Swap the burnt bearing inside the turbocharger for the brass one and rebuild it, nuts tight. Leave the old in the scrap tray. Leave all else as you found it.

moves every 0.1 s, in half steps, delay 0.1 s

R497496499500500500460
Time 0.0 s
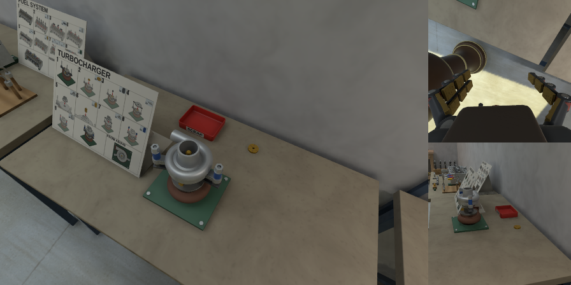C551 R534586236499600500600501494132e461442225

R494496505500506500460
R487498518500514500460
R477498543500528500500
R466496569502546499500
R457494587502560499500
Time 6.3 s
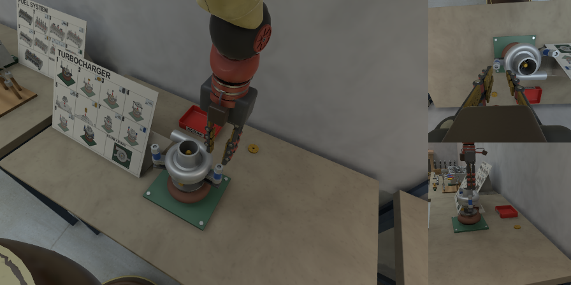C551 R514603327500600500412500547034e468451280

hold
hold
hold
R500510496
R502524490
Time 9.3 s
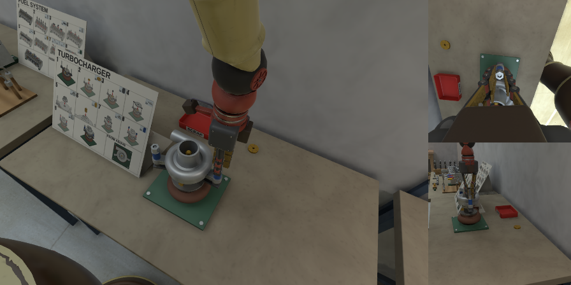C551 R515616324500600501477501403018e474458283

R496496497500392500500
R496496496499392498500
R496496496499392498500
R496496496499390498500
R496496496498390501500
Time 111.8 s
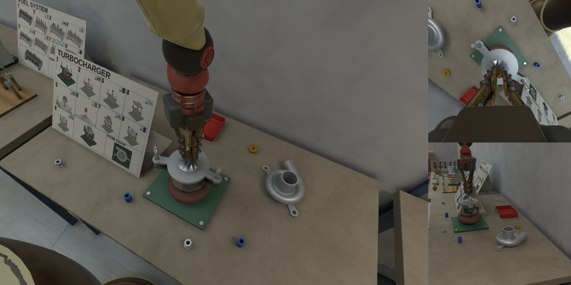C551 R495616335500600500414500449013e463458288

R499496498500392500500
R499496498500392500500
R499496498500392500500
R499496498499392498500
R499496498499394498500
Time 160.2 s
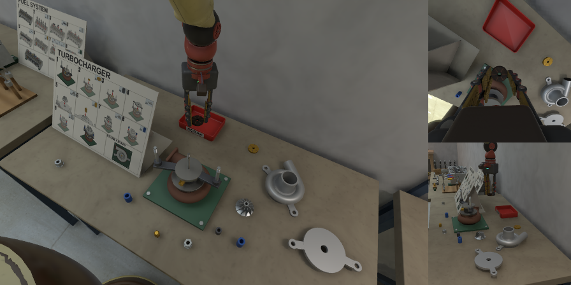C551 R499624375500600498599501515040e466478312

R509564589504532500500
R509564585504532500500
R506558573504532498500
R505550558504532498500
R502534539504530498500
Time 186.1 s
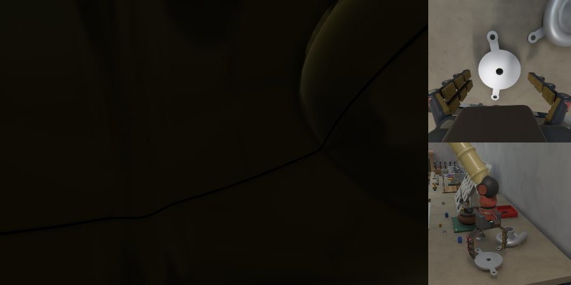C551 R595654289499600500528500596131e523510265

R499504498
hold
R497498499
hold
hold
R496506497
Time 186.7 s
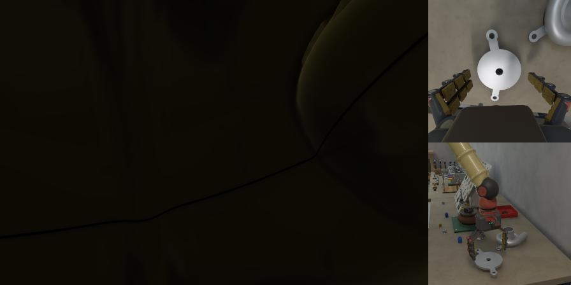C551 R595656289500600500528500596132e524512265

R496518497
R497528499
R500530500
R499526498
R496516497
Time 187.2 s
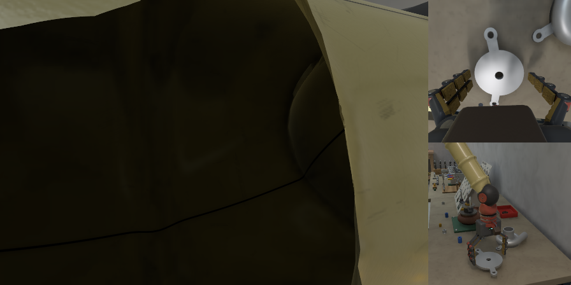C551 R595662289500600500528500596131e525517266

R496508497
R497504499500500500460
R499502498500500500460
R499500498500500500460
hold
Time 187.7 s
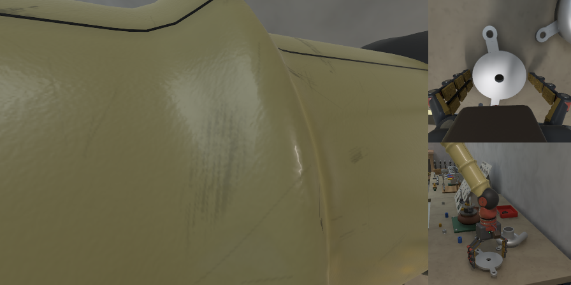C551 R595666288500600500528500596132e525520266

hold
R497496499502500499460
R497496499502500499460
R497496499500500500460
R497498499500500500490
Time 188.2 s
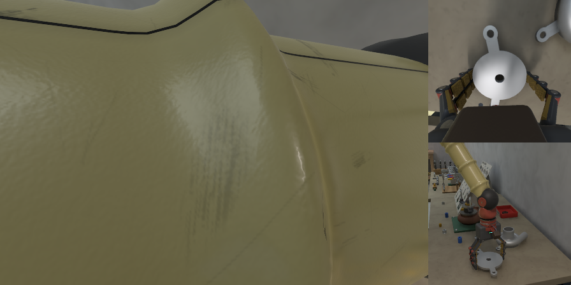C551 R595666289500600500528500596116e525520266

R497496499500500500490
R496498497500500500490
hold
R497494499
R497482499
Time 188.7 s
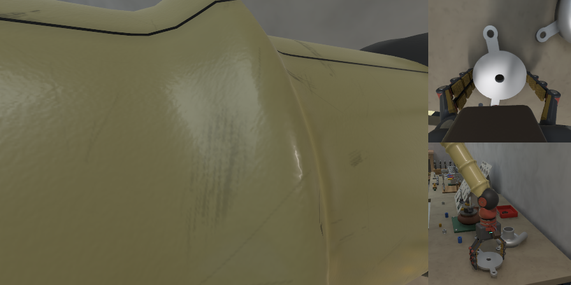C551 R595666289500600500528500596116e525520266

R496462500
R487430505
R468404512
R450398521
R436402528
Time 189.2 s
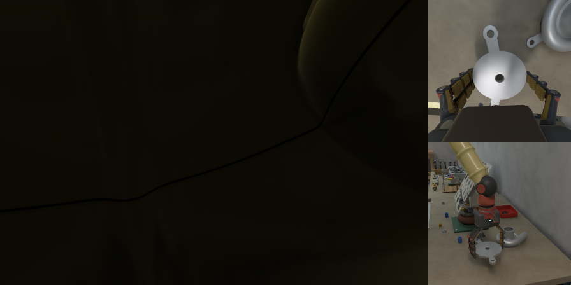C551 R591652290501600500528500596116e522508266

R427414533
R422420535
R418426537
R414428539
R410432539
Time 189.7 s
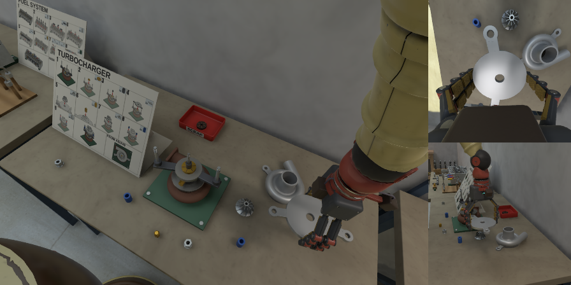C551 R571631300501600500528500596116e509484270

R408436540
R406442541
R405444544
R404448544
R403450543
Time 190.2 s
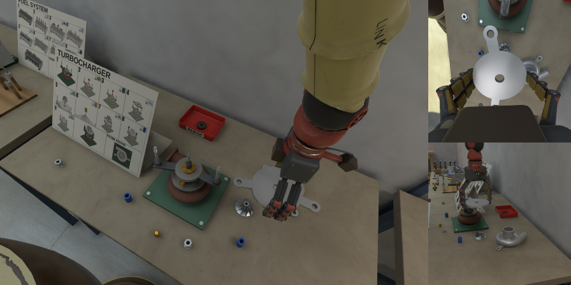C551 R549618310501600500528500596116e492466275

R401454544
R399456544
R397462545
R397468545
R398476547
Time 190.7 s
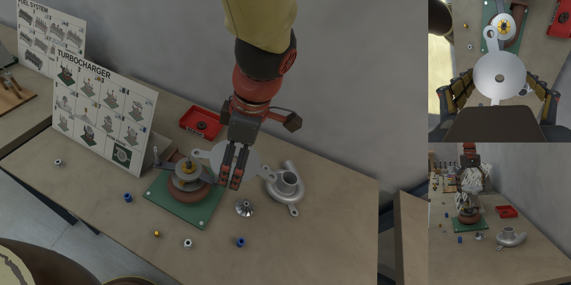C551 R523607322501600500528500596116e474455278

R398484547
R408500540
R424512532
R450520521
R472520512
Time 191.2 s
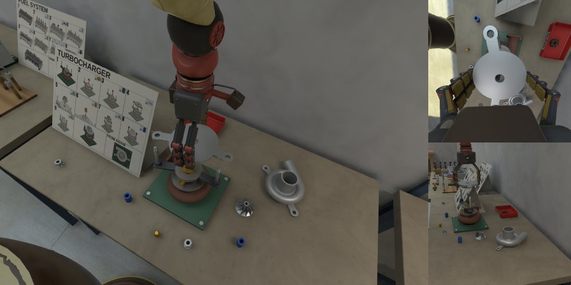C551 R497607334501600499528501596116e462452284

R488516504
R494510501
R497504499
R497500499
R497496499
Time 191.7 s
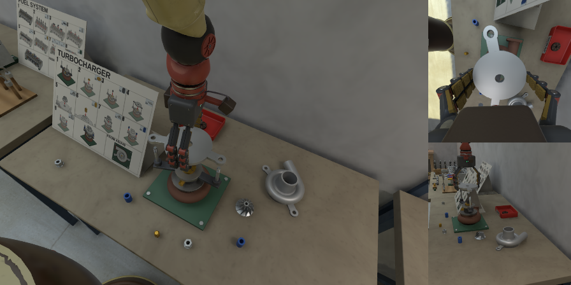C551 R495611335500600499528501596116e462455287

hold
hold
R498508496
R500522496500498500500
R498530496
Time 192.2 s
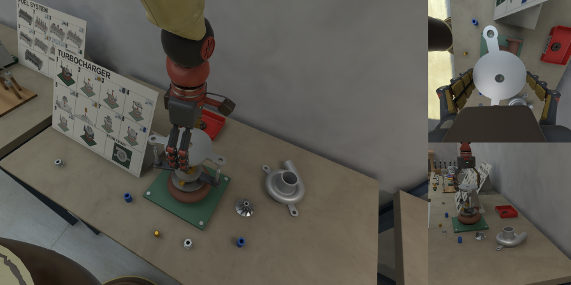C551 R495613335500600499528501596116e462455288

R499524498502498499500
R496518497
R496508496
R496502497
R499500498
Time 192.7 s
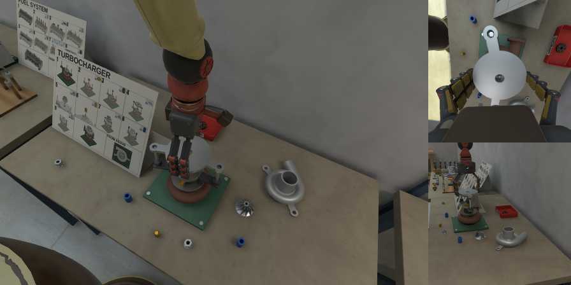C551 R495620335500600500527500596116e465460291

hold
hold
hold
hold
R496502497
R496512497
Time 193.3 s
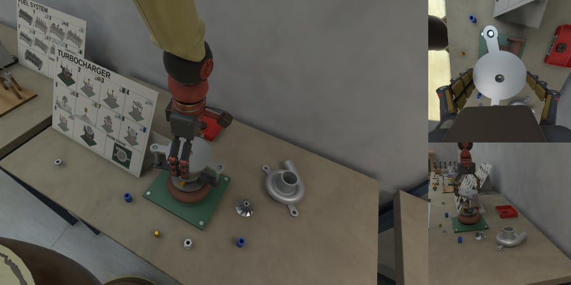C551 R495621335500600500527500596116e465460291

R497528499
R499538498
R499538498
R498530496
R496520497
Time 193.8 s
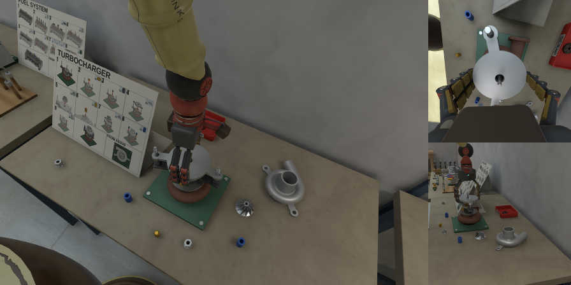C551 R495630335500600500527500596116e468467295

R496514497
R499506498
R499502498
R499498498
hold
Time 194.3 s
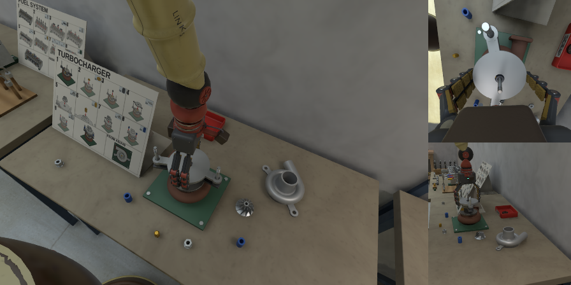C551 R495634335500600500527500596116e469470297

hold
R497498499500500500516
R497496499
hold
hold
hold
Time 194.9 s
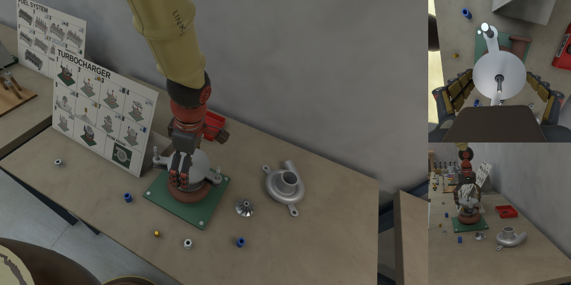C551 R495634335500600500527500596125e469470297

hold
hold
hold
R498482496
R498462496
R499436498
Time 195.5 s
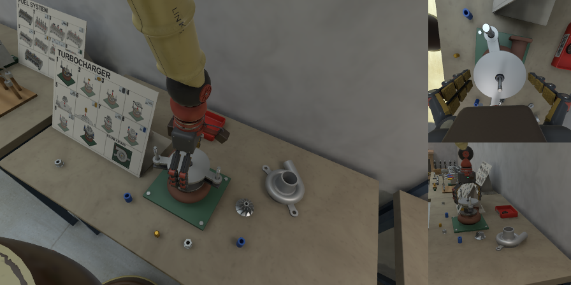C551 R495632335500600500527500596132e469469297

R498422496500500500460
R503426496500500500460
R512442494500500500460
R542450485
R571454475498500501460
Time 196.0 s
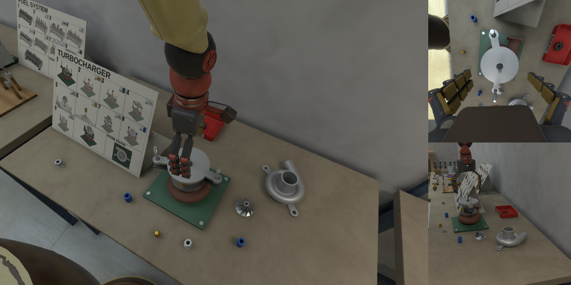C551 R498615334500600500527499596127e464458289

R593464466500502500460
R603478464500502500460
R602502462500502500460
R599524465499502498463
R587552467
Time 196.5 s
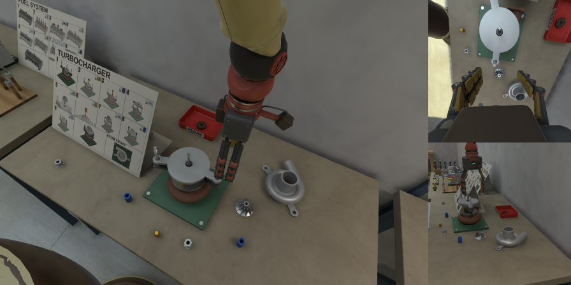C551 R523611325499600501528500596084e475457282

R571574473
R552592478
R537600485
R521600489499502498500
R512590492
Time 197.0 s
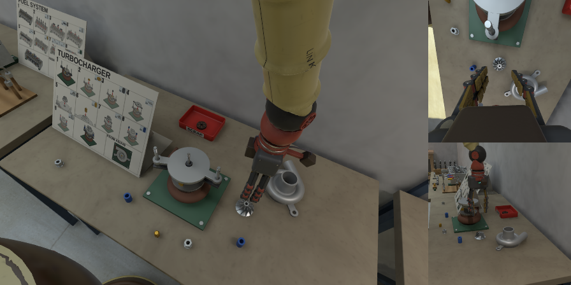C551 R539633320499600500528501596061e492475284

R504568496
R501546497
R497528499501502497500
R496518497501502497500
R496510497
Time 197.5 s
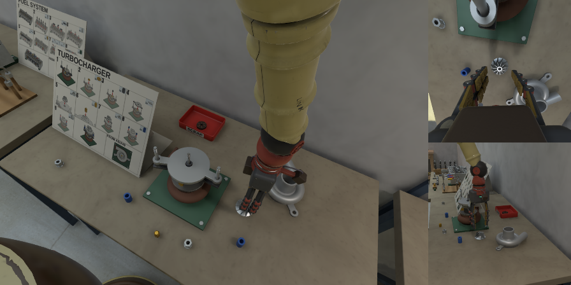C551 R541648320499600500530501595061e498488288

R497504499
R497502499
hold
hold
hold
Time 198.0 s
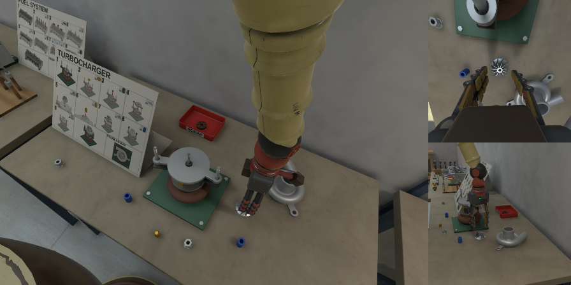C551 R541650320500600500530500595061e499489288

R499506498
R499518498
R499528498
R499530498
R497524499
R496516497
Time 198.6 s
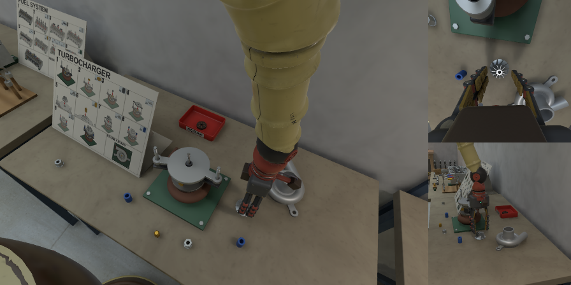C551 R541655320500600500530500595061e500494289

R499508498
R496506497502500499460
R497504499502500499460
R499502498500500500460
hold
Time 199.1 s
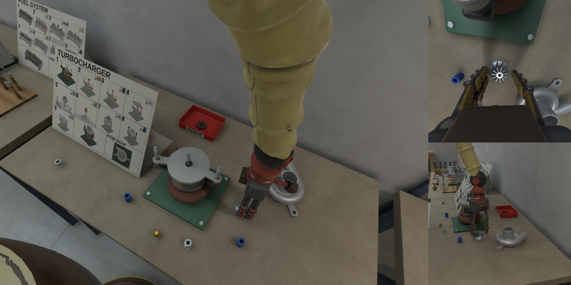C551 R541659320500600500530500595061e501497290

R499496498500500500460
R497496499500500500460
R497496499500500500460
R497496499500500500490
R497496499500500500490
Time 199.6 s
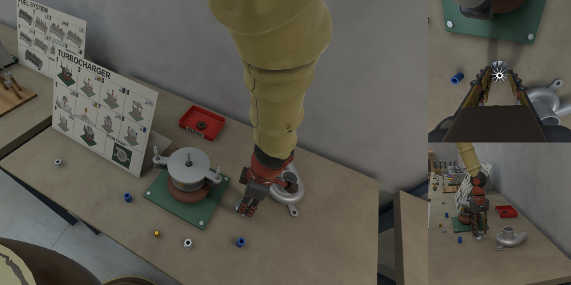C551 R541660320500600500530500595041e501498290

R499496498500500500490
Re505500506
hold
R496496497
hold
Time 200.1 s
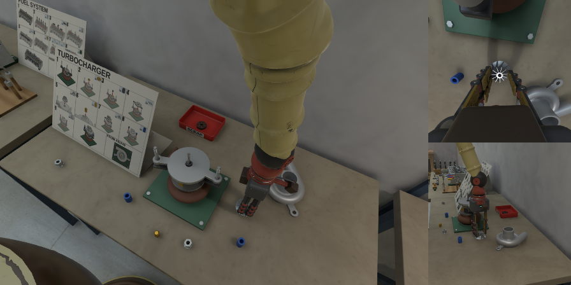C551 R541660320500600500530500595041e502498290

hold
hold
R499482498
R499462498
R497432499
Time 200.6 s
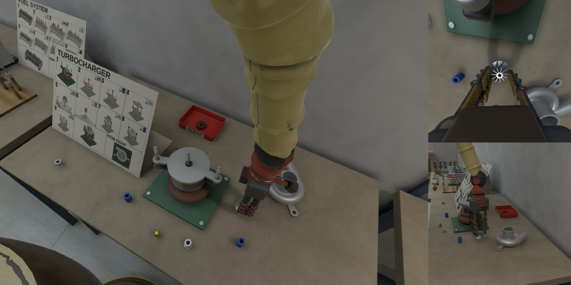C551 R541658320500600500530500595041e501497290

R495408498
R494392501
R487388502
R482388505
R479388506
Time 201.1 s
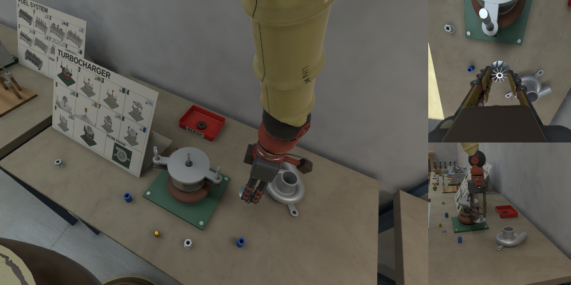C551 R540636320500600500530500595041e494478285

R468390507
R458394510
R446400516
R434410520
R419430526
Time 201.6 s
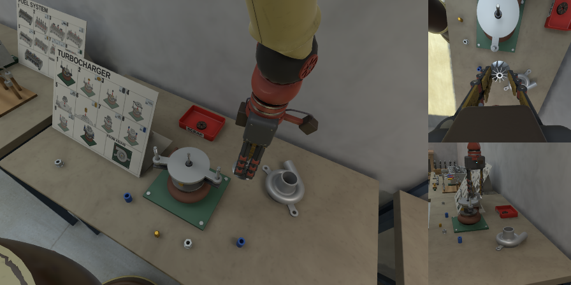C551 R529606324501600500530500595041e479458279

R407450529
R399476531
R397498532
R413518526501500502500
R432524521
